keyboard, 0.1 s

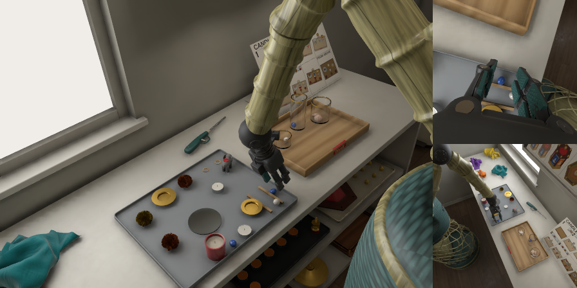R 113 814 870, 27 93 24, 66 0 -75, 41. Base. Camera 876, -5 61 79, 100 8 0

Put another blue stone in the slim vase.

> f4 l1
